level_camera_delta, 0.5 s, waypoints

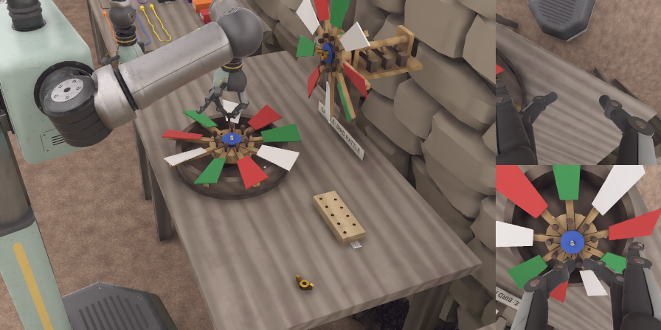R -48 879 1312, -5 100 1, -95 -5 30, 9, tips 0 -13 145, 23 84 143, 0 13 146, -23 79 145. L -353 908 1501, 4 100 -5, -70 6 71, 65, tips 0 42 145, 23 -103 129, 0 -41 146, -23 -102 129. Base. Camera 1049, 0 63 77, 100 -1 0

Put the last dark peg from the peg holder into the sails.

R474548526500501500491t500507497i500504497m500488496r500500500 L500500500500501500499t500500500i500500500m500500500r500500500 B500501500
